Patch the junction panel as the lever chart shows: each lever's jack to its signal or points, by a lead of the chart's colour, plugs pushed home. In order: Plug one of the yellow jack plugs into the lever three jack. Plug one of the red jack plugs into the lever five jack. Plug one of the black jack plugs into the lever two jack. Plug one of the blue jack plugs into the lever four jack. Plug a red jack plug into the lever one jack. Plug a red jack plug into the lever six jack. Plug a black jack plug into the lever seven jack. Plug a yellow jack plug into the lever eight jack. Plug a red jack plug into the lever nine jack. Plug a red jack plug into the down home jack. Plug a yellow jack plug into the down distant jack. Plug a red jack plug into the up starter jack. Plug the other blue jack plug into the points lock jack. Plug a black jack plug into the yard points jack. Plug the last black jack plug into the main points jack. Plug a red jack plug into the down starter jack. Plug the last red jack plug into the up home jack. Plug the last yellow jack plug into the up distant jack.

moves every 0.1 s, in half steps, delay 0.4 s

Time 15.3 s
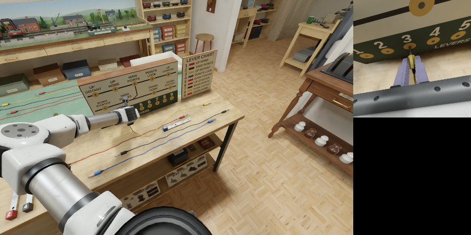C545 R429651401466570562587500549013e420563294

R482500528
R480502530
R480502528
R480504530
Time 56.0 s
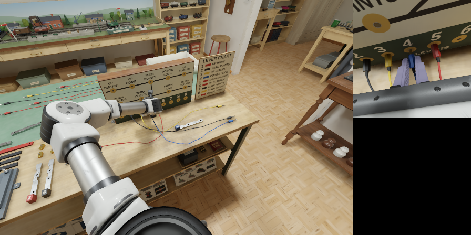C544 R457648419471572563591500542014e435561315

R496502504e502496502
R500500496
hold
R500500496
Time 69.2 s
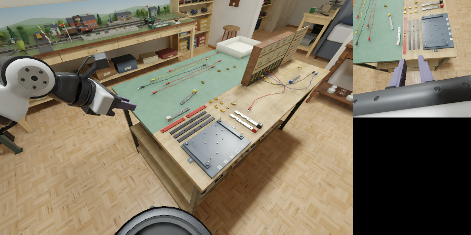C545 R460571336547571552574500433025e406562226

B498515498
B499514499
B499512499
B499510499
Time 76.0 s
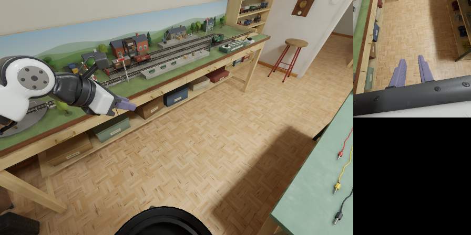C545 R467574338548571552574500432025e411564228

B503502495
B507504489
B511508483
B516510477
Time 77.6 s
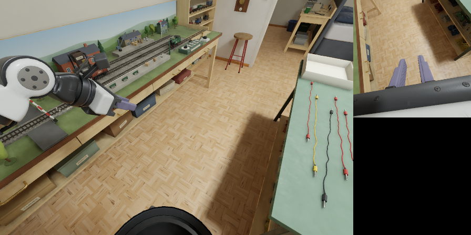C545 R466575338548571551573500431025e409565225

B554532420
B556533418
B557533417
B558533416
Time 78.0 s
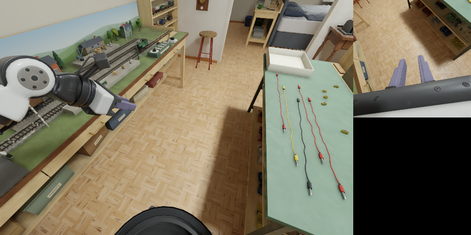C545 R466576339549571551572500430025e409566225

B558533415
B558533414
B558533414
B558534415
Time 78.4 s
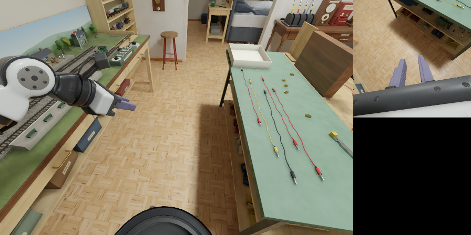C546 R464574340549571551572500431025e407564225

B557533417
B556533418
B555532420
B553531422
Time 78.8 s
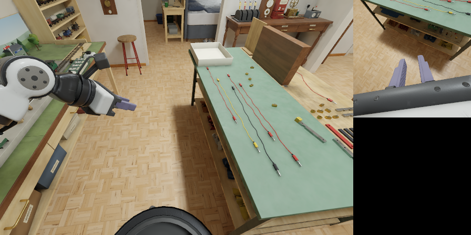C545 R469575342549571551572500431025e411565228

B551530425
B549529428
B547528431
B544526435
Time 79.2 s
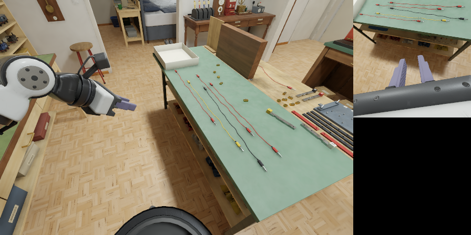C546 R467575340549571551572500430025e409565226

B541524439
B538523443
B534522448
B531520454
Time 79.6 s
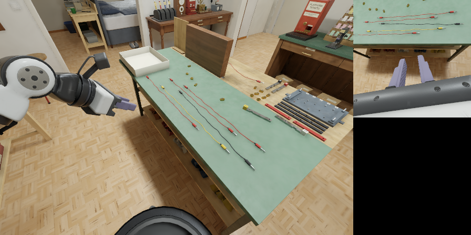C545 R466577341549571551572500430025e409567228

B527517459
B524515464
B520513469
B516510476
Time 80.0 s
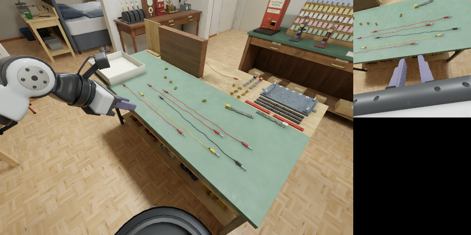C545 R469573337548571551573500431025e412564224

B512508482
B508506488
B504503493
hold
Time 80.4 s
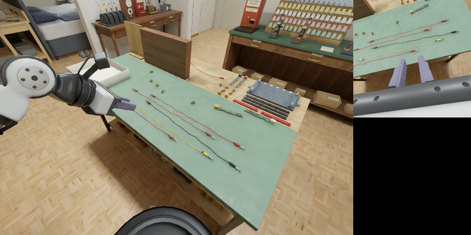C545 R466575341548571552574500432025e410565228

hold
hold
hold
R500502502500502500518
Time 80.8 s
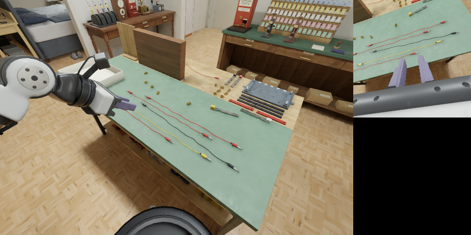C546 R466573334548571552574500432025e410563224

R504510504500508500500
R506524510500516500500
R510552520500530500500
R516576530500544500500
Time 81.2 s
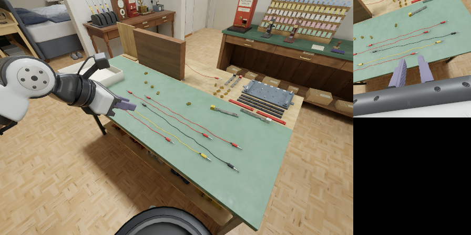C546 R466573335548571552574500432025e410564224

R520588534500552500500
R520592534500556500500
R520594534500556500500
R520594534500556502500
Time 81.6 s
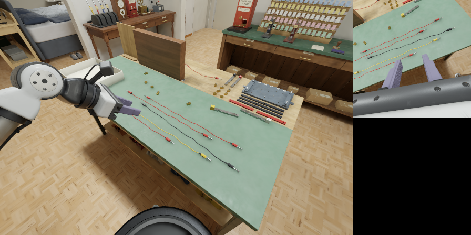C545 R468581338556571544561500421043e408569230

R520594536500556502500
R520594536500554502500
R520594534500554502500
R520594534500556502500
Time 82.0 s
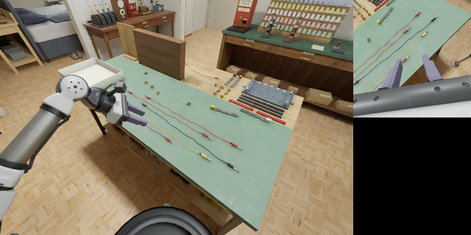C545 R472600345569570518525500403043e407584249

R520596536500556500500
R522596538500554500500
R526600544500550502500
R528600548500544502500
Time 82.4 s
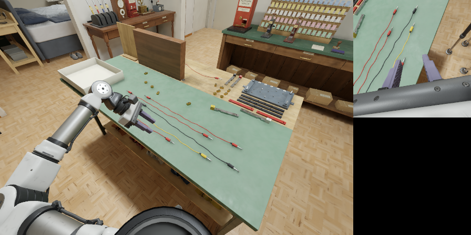C546 R476620352570571489484500401043e412593270

R530590550500532502500
R528576548502520502500
R520554536502510502500
R512534524502504502500
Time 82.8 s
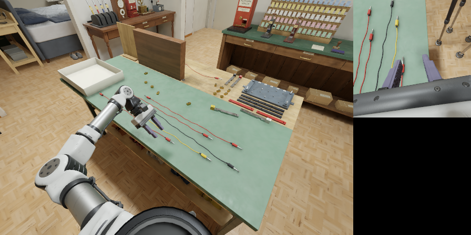C546 R481641361561570463448500415043e424599292

R504514512502502500500
hold
hold
hold
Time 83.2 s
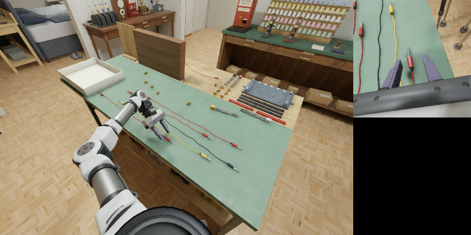C546 R486655369554570454436499423043e438603307

hold
hold
R498498502
hold
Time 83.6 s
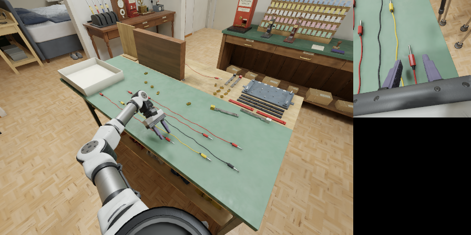C545 R486656370554570454435500424043e440603309

R500498500
hold
hold
R500502500500500500479
R502504500500498500500
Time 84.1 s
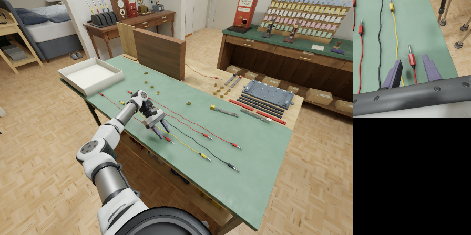C545 R486656370554571454436500424043e440603309

R504506498500496500500
R506508496500496500500
R506508496500496500500
R506508496500496500500
R506508498500494500500
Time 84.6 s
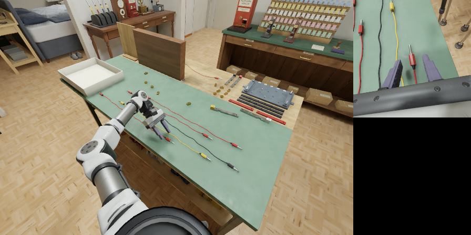C546 R487657370555571455436500423043e440603309

R506508498
R504508496500496500500
R502510498
R502512500
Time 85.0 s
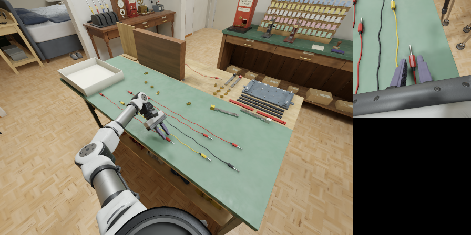C546 R488658369556571457439500421022e438605307

R502512500
R500512500
R500512500
R500512500
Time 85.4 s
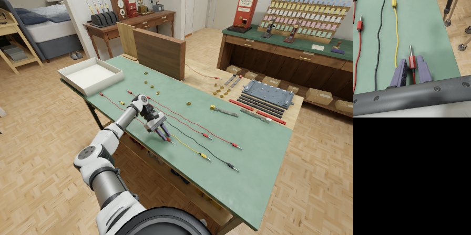C545 R488660369557571458441500419022e438606306

R500512500
R500512500
R500498500
hold
